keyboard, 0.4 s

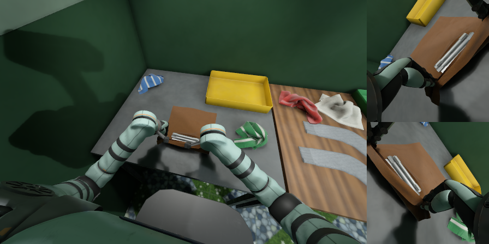R 76 546 268, -2 99 -14, 11 14 98, 0, tips 13 32 105, 18 42 106, 3 38 105. L -103 547 313, -5 99 -14, -33 -14 -93, 0, tips 12 -34 106, 18 -40 105, 4 -38 106. Base. Head 14 49. Camera 1382, -2 81 58, 100 3 0

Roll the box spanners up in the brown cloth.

-
